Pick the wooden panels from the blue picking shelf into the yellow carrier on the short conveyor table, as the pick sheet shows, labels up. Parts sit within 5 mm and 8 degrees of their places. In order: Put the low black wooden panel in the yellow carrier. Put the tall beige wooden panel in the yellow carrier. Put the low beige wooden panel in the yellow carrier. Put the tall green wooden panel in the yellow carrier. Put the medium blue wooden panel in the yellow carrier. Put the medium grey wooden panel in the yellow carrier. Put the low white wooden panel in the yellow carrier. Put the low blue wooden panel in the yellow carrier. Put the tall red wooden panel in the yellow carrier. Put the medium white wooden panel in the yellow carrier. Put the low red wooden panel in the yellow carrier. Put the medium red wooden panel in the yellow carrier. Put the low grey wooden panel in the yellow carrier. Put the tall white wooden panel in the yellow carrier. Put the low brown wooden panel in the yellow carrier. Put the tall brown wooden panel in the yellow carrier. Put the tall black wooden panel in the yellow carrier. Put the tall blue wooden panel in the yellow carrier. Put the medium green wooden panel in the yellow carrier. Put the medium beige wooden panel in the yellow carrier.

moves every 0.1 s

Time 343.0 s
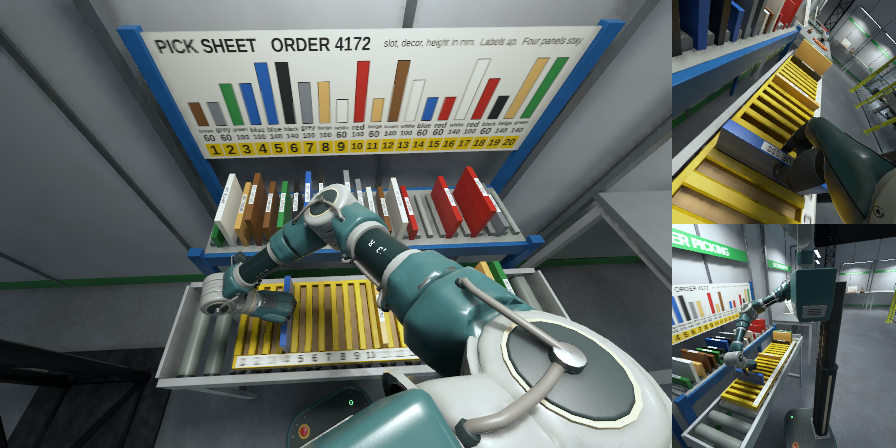C552 R465676308503600505600497504005t515534624i515563626m507545562r490543556l478541551e503586318 E474552

Rt500499500i500502500
Rt500499500i500502500
Rt500498500i500502500
Rt500492500i500505500m500499504r500499504l500500502
Rt500493500i500504500m500499506l500499503
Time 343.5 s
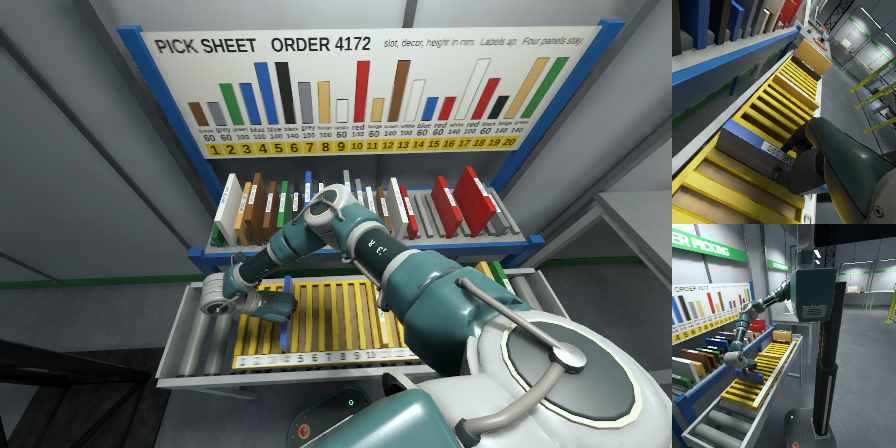C552 R465676308503600505600497504012t515529624i515567626m507545564r490542558l478541552e503586318 E474552

Rt500495500i499501500r500498507l501498506
Rt500499500m499500506r500500504l501498505
Rm499499506r500501503l500500503
Ri500499500r500500502l500500502
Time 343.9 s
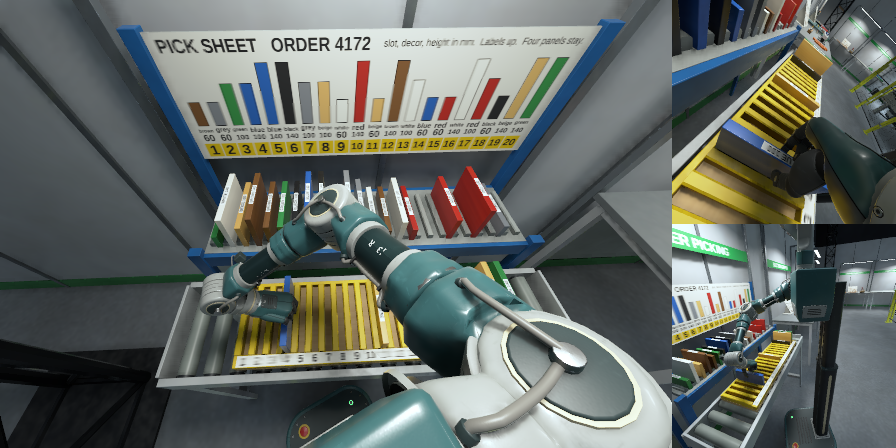C552 R465676308503600505600497504015t515526624i515568626m506543572r490542563l478540557e503586318 E474552

R500492499r500500502l500500502
R500480499m500500502l501499502
R506470503503500500500r500499501
R518467509507500501500r500499501
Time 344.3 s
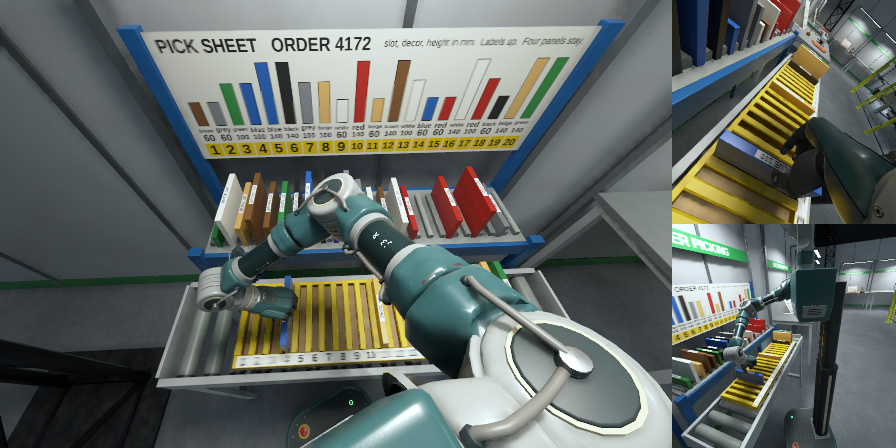C552 R467667309503600508600497504014t515526624i515568626m506543574r490541565l479539559e505582321 E474552

R530469516511500501500
R539475521513500501500m500501500r500499501
R543479523515500501500
R544481524516500501500
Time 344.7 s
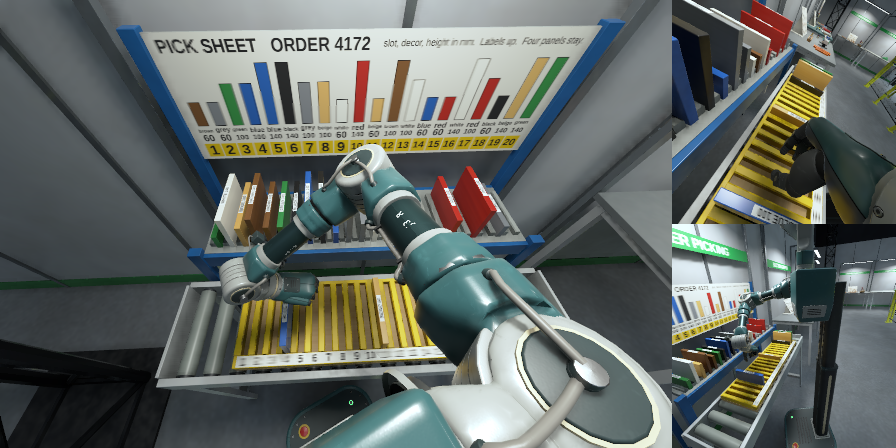C552 R482657318500596527600499504014t515526624i515568626m506544574r490540566l479539559e517573328 E474552

R543481524516499501500
R542481524516500501500
R542481524515500501500
R543481523515500501500
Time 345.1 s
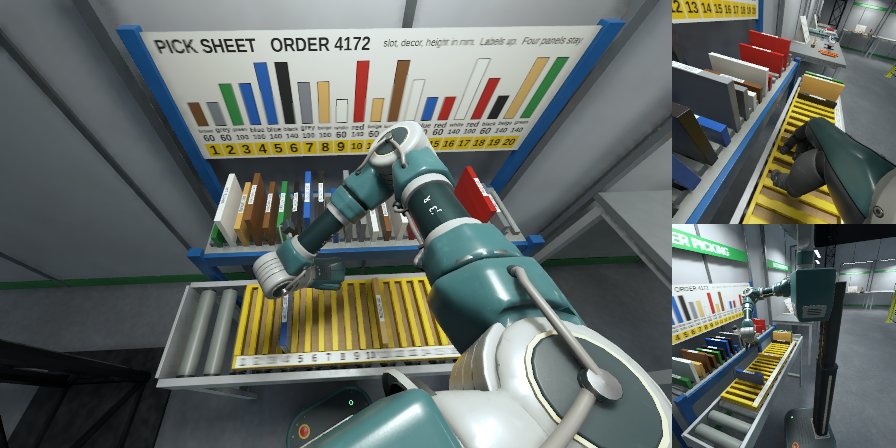C552 R499649329498589546600500504014t515526624i515568626m506544574r490540566l479539559e531565333 E474552

R543481523516500501500
R543481523516500501500
R540483524515500501500
R536486525514500501500
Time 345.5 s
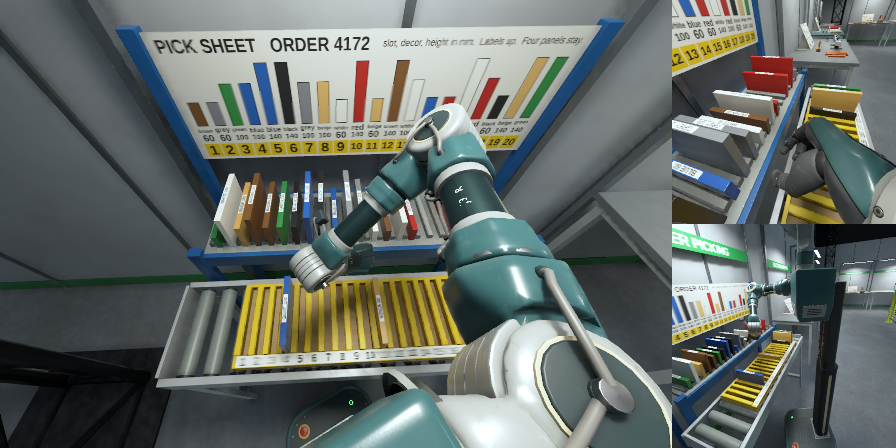C552 R516642340496577564600502505014t515526624i515568626m506544574r490540566l479539559e546558333 E474552

R527491526513500500500
R517497526510500500500
R508502524507500500500
R502505520505500500500e499500500
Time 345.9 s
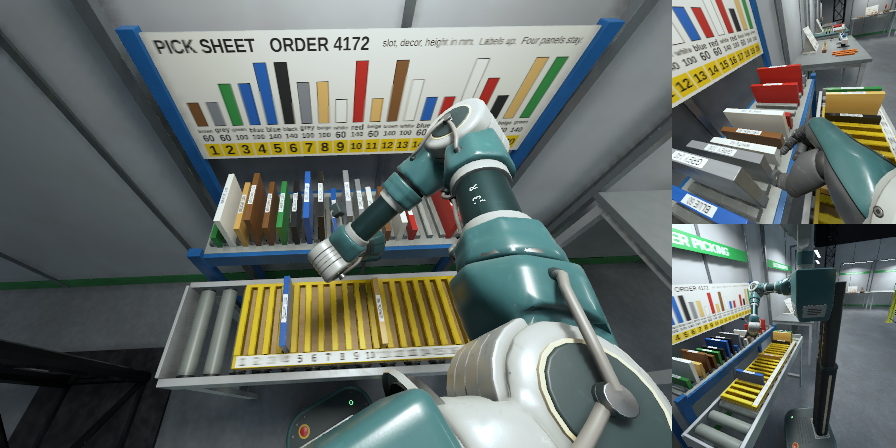C552 R522641351495568573600502505014t515526624i515568626m506544574r490540566l479539559e552556332 E474552

R500506516e497498501
R499504514e499500500
R498503512e501500500
R499503511
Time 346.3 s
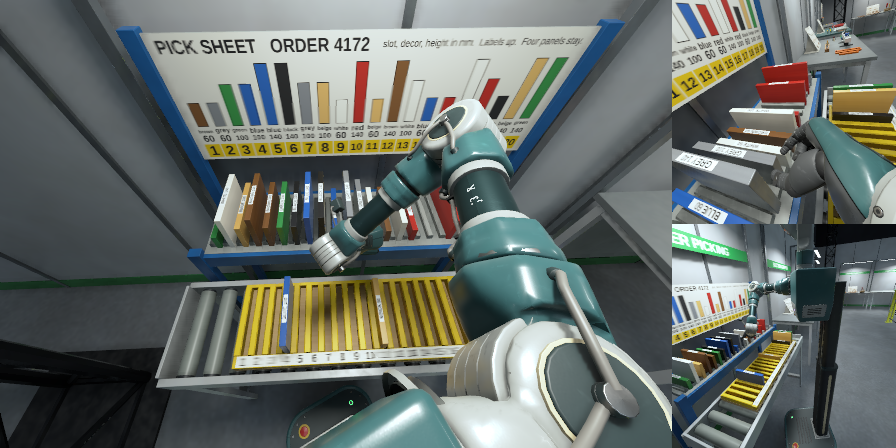C552 R522643358496567574600501505014t515526624i515568626m506544574r490540566l479539559e552556332 E474552

R499503508
R499501506e504504499
R499501503e506504499
hold
